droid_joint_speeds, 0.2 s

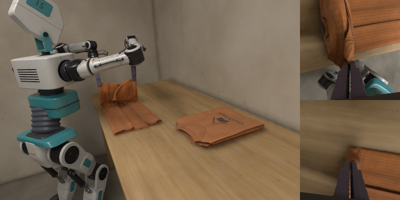R joints 112 69 -97 106 -76 89 -100, 453 -317 985, 14 16 -98, -65 -73 -21, 4. L joints 106 -4 -86 92 -64 79 -127, 284 -152 987, -19 -21 -96, -64 -71 28, 4. Torso joints 306. Base. Camera -687 -1067 1284, 82 47 -32, 46 -88 -10

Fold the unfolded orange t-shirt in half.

[0.06, 0.40, 0.08, 0.22, 0.01, 0.08, -0.15, 0.99, 0.00, -0.21, 0.07, -0.08, 0.02, -0.08, 0.13, 1.00, 0.000, 0.000, 0.000, 0.00]
